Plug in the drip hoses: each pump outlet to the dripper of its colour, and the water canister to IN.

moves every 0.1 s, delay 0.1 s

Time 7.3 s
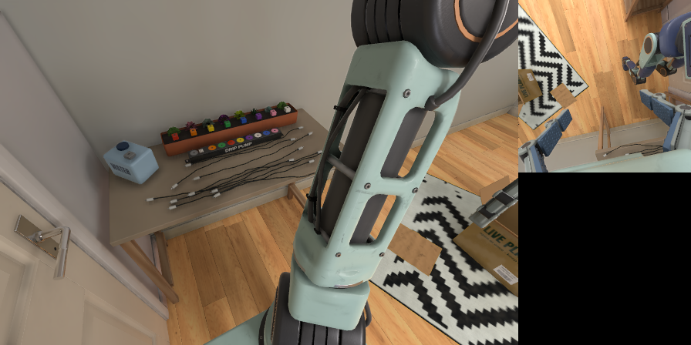C546 R617595316499600500410499457138e532509302

hold
B502498500
B508493499
B516486498
B524480497
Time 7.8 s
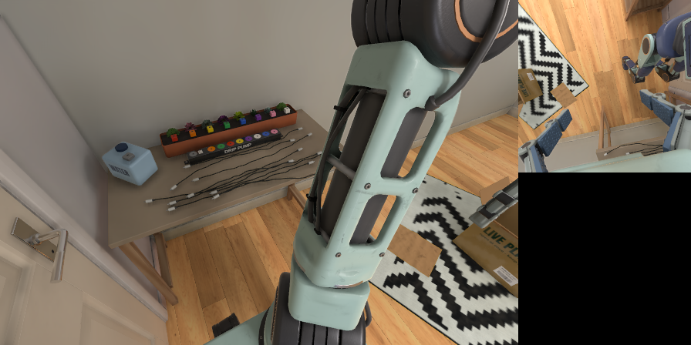C546 R617595316499600500410500457138e532509301

B531474496
B536470495
B538468495
B538467496
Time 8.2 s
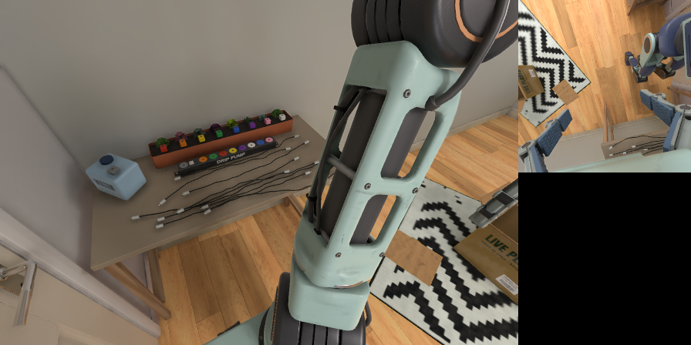C546 R617595316499600500410499457138e531509299

B538467496
B536469495
B533473495
B527477497
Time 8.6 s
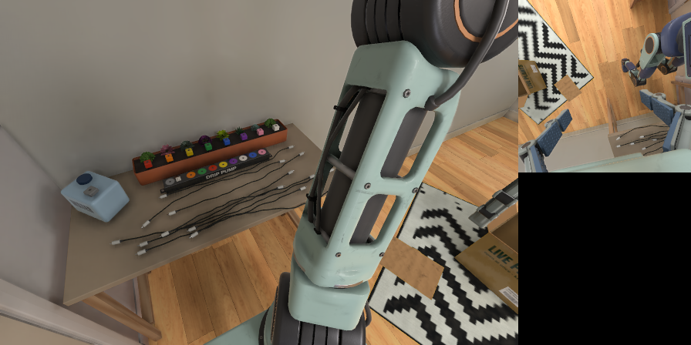C546 R617595316499600500410499457138e532509301

B520483498
B513489498
hold
hold
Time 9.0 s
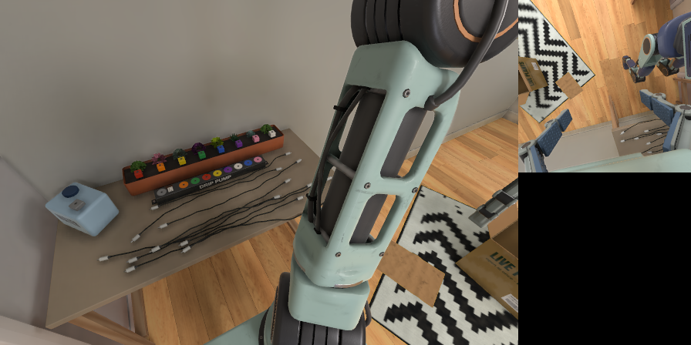C546 R617595316499600500410499457138e532509301

hold
R500502500 B501499500
R500507501e500507500
R500514501e500515500
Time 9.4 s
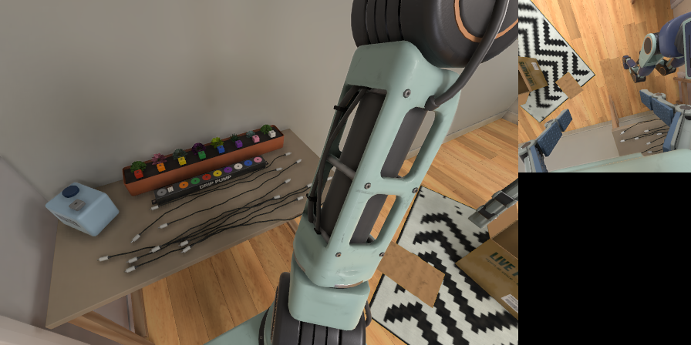C546 R617596316499600500410499457138e532509301

R500519499e500520500
R500524499e501521501
R500526500e501521501
R500522501e500520501
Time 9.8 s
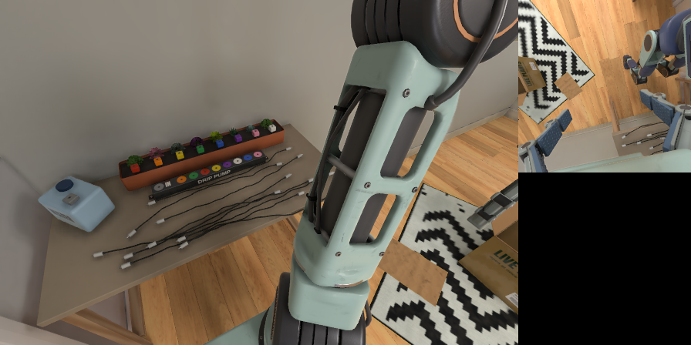C546 R617597315499600500410499457138e532508302

R500520500e500520500
R500519500e500520500
R500519500e500520499
R500519500e500520500
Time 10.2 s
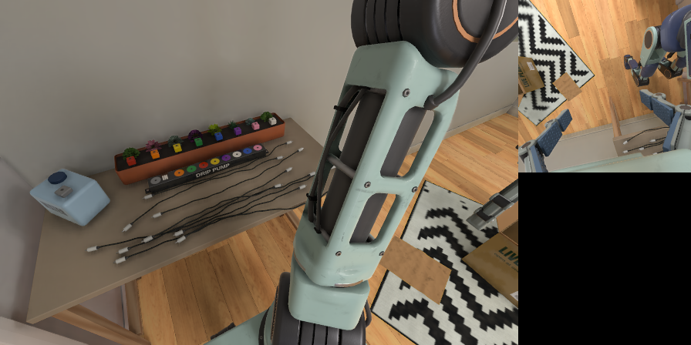C546 R617597316499600500410499457138e532509302

R500520500e500520500
R500519500e500520500
R500518500e500520499
R500515500e499520498
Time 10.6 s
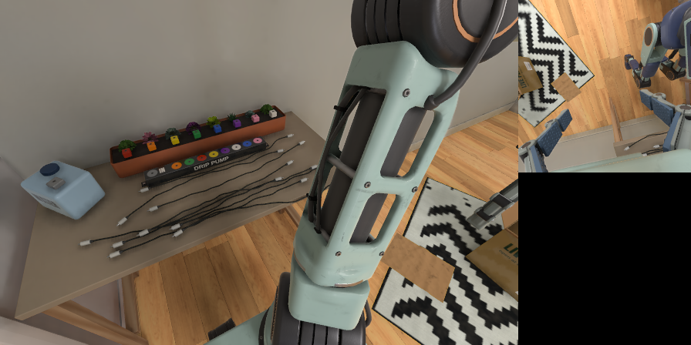C546 R617597316499600500410499457138e533508302

R500509500e499514499
Re500505500
hold
hold
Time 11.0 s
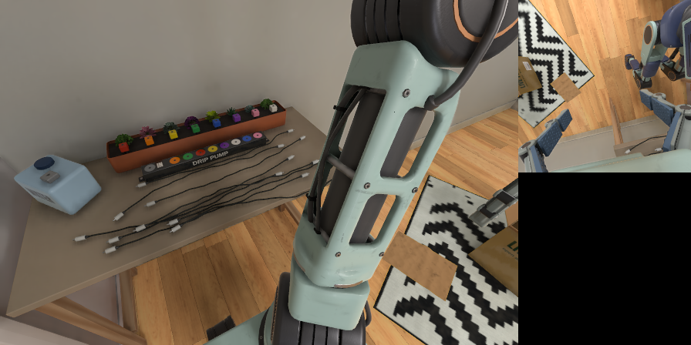C546 R617595316499600500410499457138e532510302

hold
hold
Re501499495
Re503496486
Re505494481
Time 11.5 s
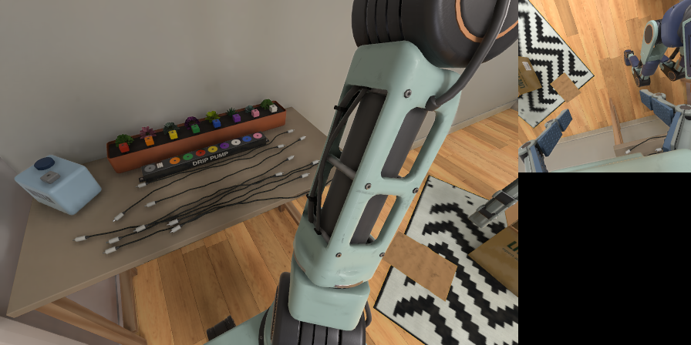C546 R617595316499600500410499457138e532509301

Re506494480
Re505495482
R500499500e505496484
Re505497485
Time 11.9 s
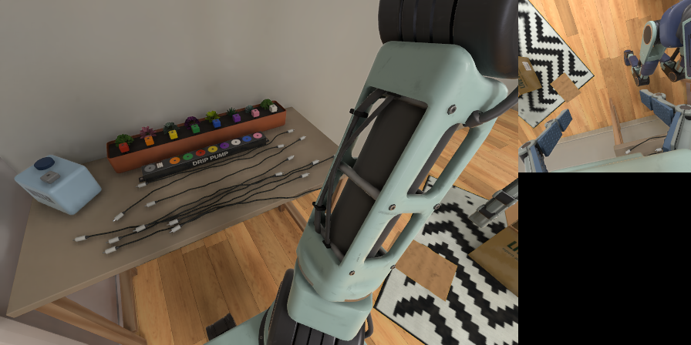C546 R617595316499600500410499457138e535507293

Re504498486
Re504498488
Re504498489
Re503499489
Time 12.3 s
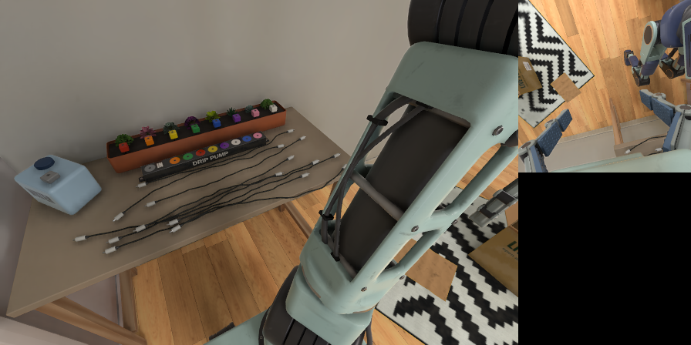C546 R617595316499600500410499457138e537506287

R500500500e503499490
Re503499491
R500500500500500499500e503499491
R500500500e503500491
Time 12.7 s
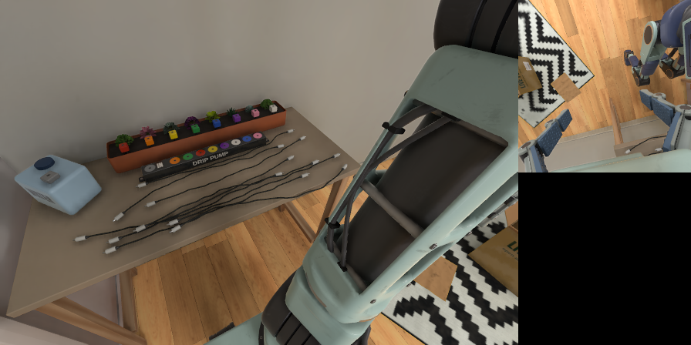C546 R617595316499600500410499457138e539505282

R500499500500500500500e504500492
Re505500493
hold
R495500502500500500460e500499493
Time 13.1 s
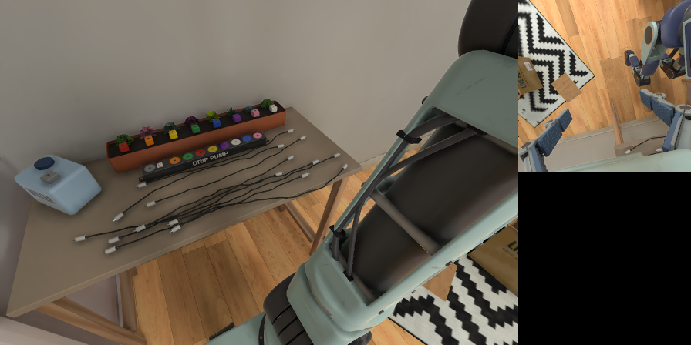C546 R617595316499600500410499457138e540505279

R484499508501499500460
R471496513501499500460
R458495520502498501460
R453494522502498501460
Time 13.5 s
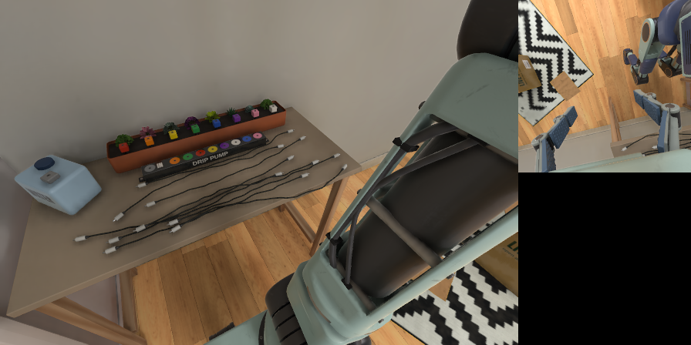C546 R610594319499600501410500456114e536504276

R452494523502498501460
R450494524502497501460
R450494523502497501460
R450494523503498502468
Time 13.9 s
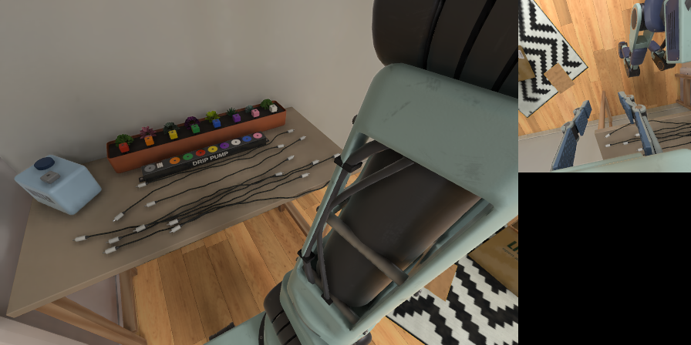C546 R589592329499600503412501453056e523502272

R451494523503498502500
R451494523502498502500
R451494523502498501500e481501494
R451494523503498501500e479502497
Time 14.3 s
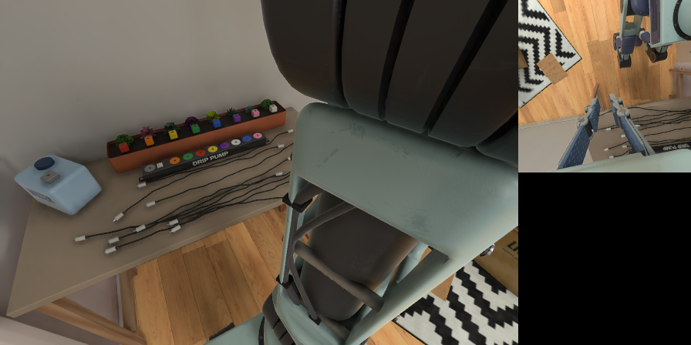C546 R567589339497600507413501450024e513502268

R451494523503498502500e480502499
R451494523502497502500e484502499
R451494524502497501500e488502498
R451494523503497501500e495501497
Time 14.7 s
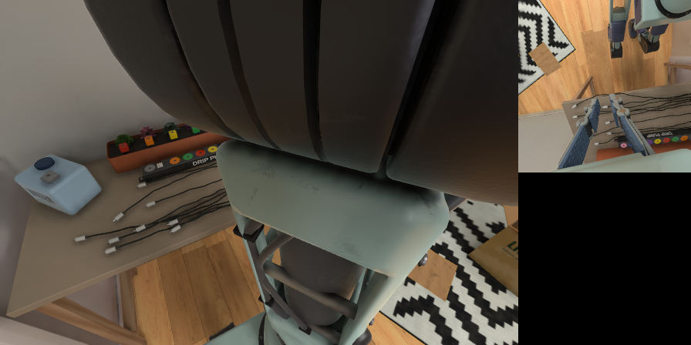C546 R545586349496599510415502447024e505503267

R450493524503498502500
R451494523503498502500
R451494524503497502500
R450494523503497502500
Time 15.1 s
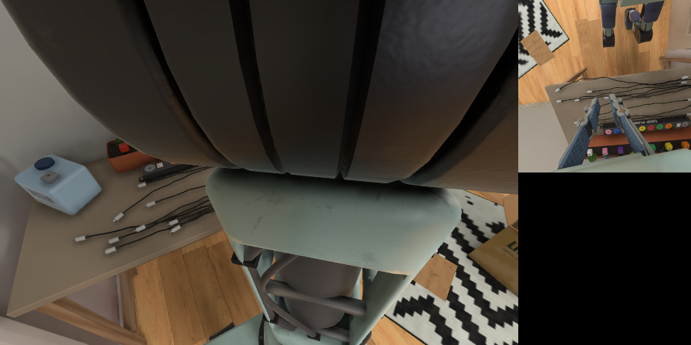C546 R524584360495599513417503444024e504503266

R451494523503498502500
R451493524503498501500
R451493524503498501500
R450494524503497502500
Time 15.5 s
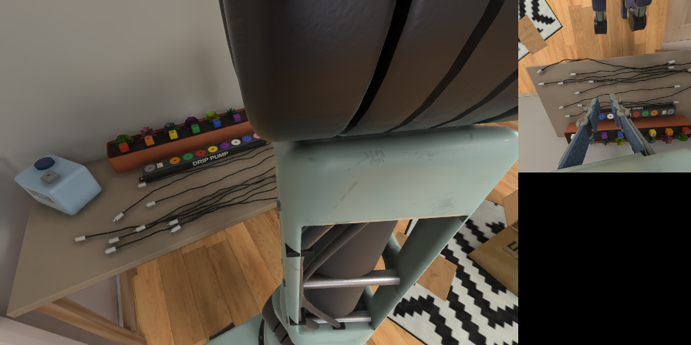C546 R499580371493598517419505441024e513502273

R450494524503497502500
R451493524502498502500
R450493523502498502500
R451493523503498502500
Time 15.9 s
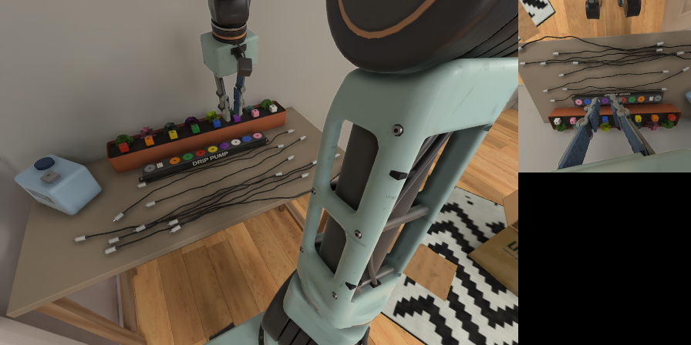C546 R480578380492598519421505439024e524504288

R450493523503498502500
R454494522503498502500
R462495518503498501500
R473496512
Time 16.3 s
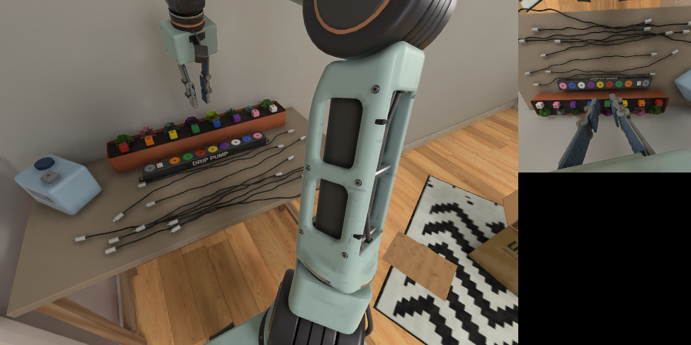C546 R459575390490597521423506437024e522511307

R486498506501499501500
hold
hold
hold
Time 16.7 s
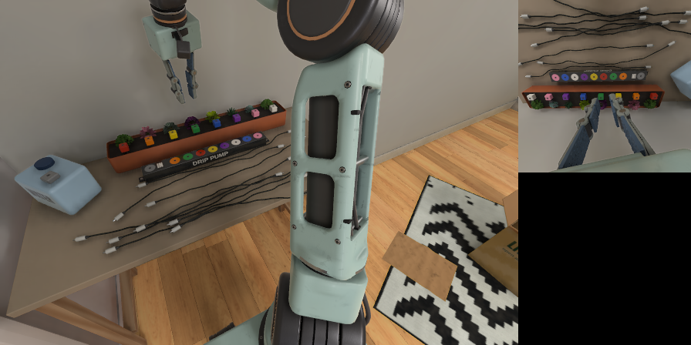C546 R452575394489597522424506436024e519514313

hold
R508503505500497497500
R516507511499494492500e501509515
R523512517497491489500
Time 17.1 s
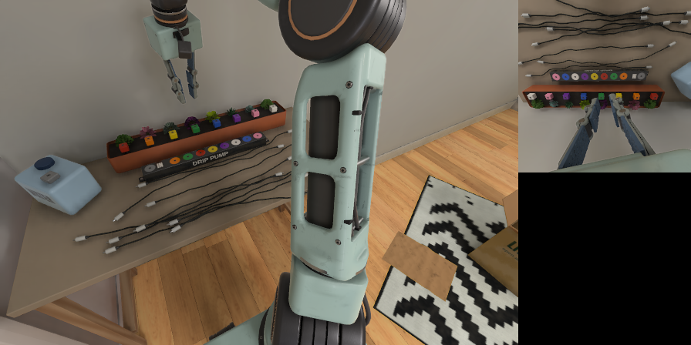C546 R453575394490597523425508434024e519514313

R527514519496489487500
R529515520496488485500
R529515520497488485500
R528516520497488486500
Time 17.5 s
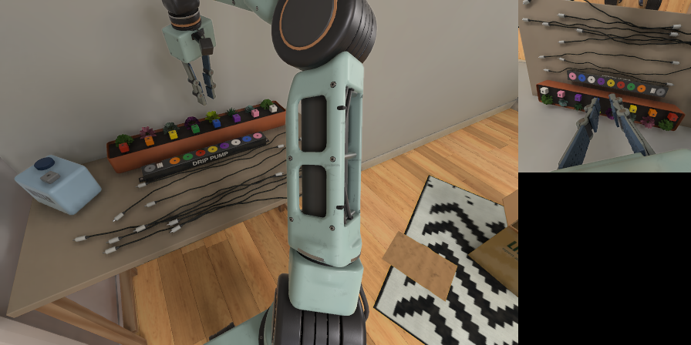C546 R464580402506598517439517422024e517521323

R529515520497489485500
R528516520497489485500
R527516519497488486500
R529516519497488485500
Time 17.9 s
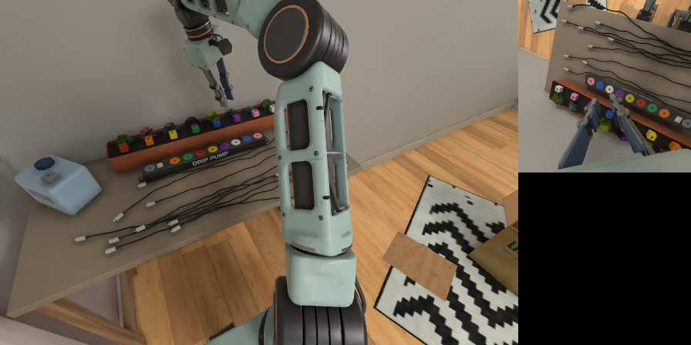C546 R477588411524596514459523412024e514527331

R528517519497488485500e497515513
R527518519497488486500
R529518519498488486500
R528517519498488485500
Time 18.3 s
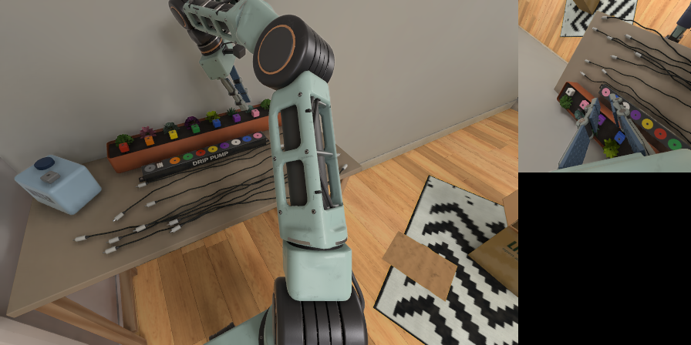C546 R489595419541590515482525405024e512534337

R527518518497488485500
R527520518497488485500
R527521517497488486500
R527521517497488486500
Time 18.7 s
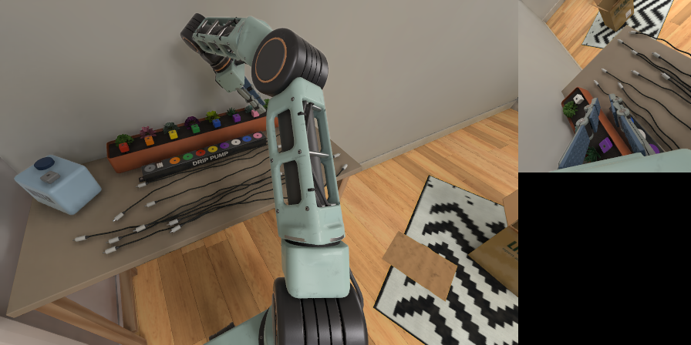C546 R502603427557580520505522402024e511538340

R527522517497488485500e504511508
R526523517497488485500e505512508
R525525516497488486508e504511508
R524527515497488486500e503511507
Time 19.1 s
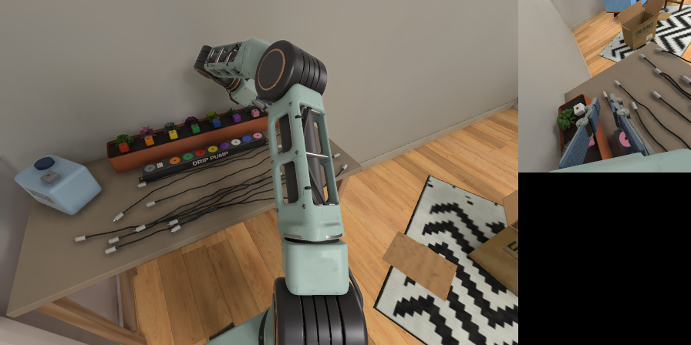C546 R514613435568567528527513404024e513543344

R522528513497489487500e503512507
R517527510498491490500
R513523507499494493500
R506513503
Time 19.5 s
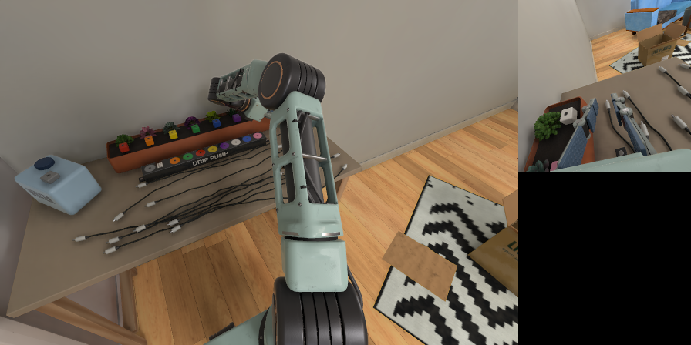C546 R524625440575555537543502410032e514548347

R501504501500499499500
hold
hold
R506511502504497503486
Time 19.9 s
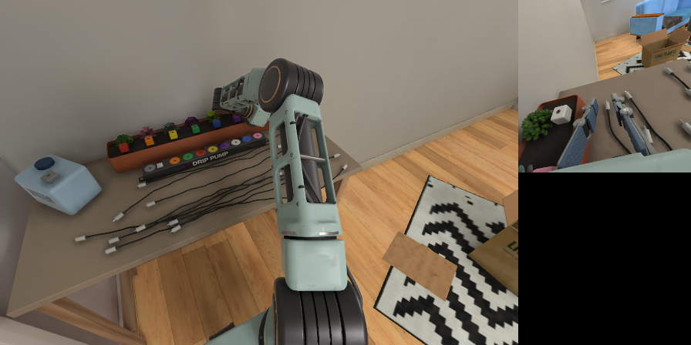C546 R525629441576553539546500411032e514550348

R511522503507495506500
R509521502505497504500
R501515501
R498511501
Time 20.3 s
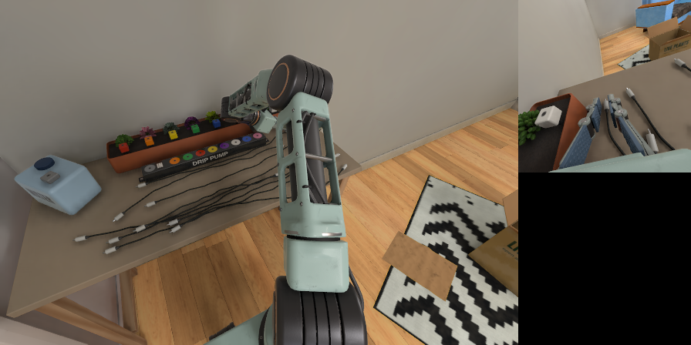C546 R528635442571554546549508413018e517549347

R500506501
hold
hold
R500500500500500501482
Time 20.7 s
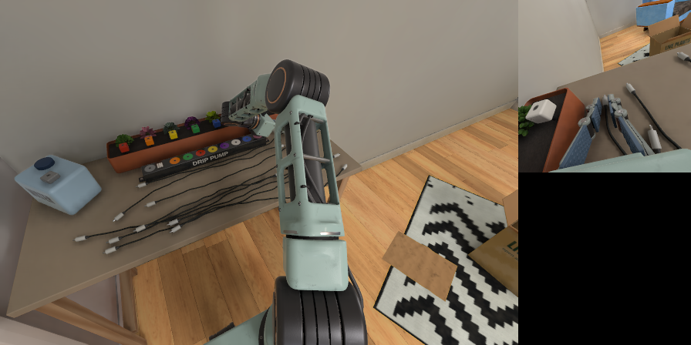C546 R528639442571554546549508413018e517551348

hold
hold
hold
hold
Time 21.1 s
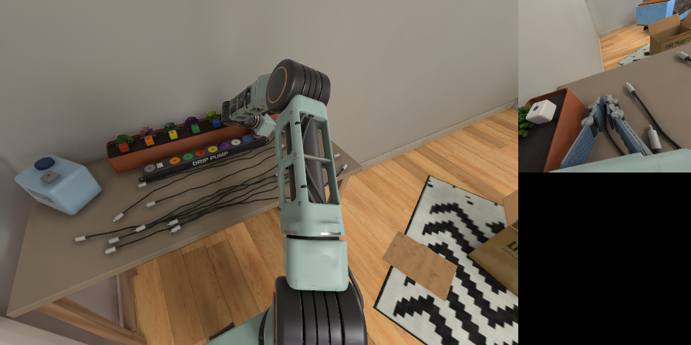C546 R528639442571554546549509413009e517550348

hold
R501487499500500502500e508491495
R500471499501500506500e514479488
R499457496501501512500e518468480
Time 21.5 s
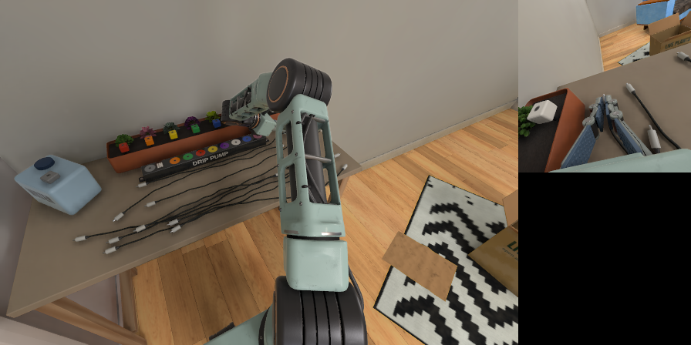C546 R528637442570555546549509413006e518549347

R496451493501502516500e521463474
R492447489501502518500e521464470
R488451485500502518500e517468470
R483455480499504518500e513472471
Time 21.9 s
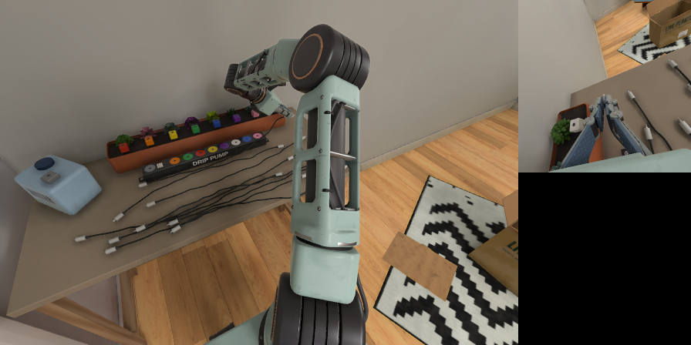C546 R526616439557568546544522413006e527534337

R479459475499505519500e511475472
R475466472498505518500e509479474
R472474469498505518500
R469481468497507518500
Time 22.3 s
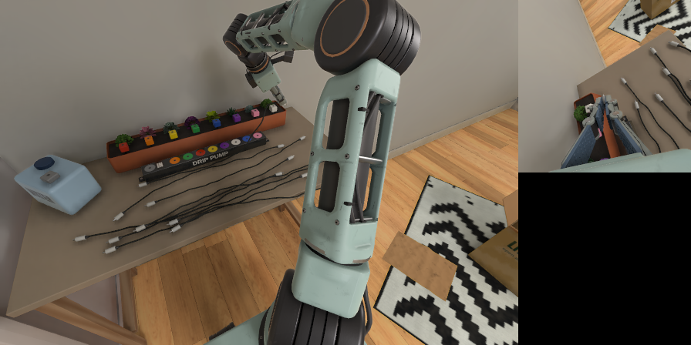C546 R517598429539582542531532410006e532522324

R468487467497508517500
R468493467497509517500
R469497467497509517500
R469501468496510517500e504491483
